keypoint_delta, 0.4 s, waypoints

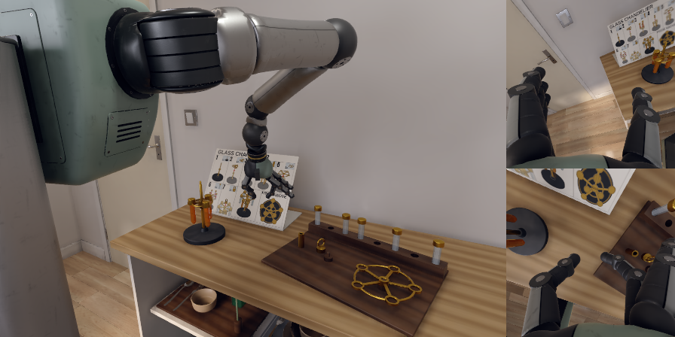R 15 355 958, 6 95 32, 100 -3 -9, 31, tips 0 -26 145, 23 101 130, 0 23 147, -23 103 129. L -614 128 1000, 49 38 78, 66 43 -62, 126, tips 0 76 145, 23 -74 147, 0 -74 147, -23 -74 147. Base. Camera 1345, -1 26 96, 100 3 0

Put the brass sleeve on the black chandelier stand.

R632558469497501492488501499t500500500i500502498m500500500r500501500 L501500500499500500500499500 B500500500
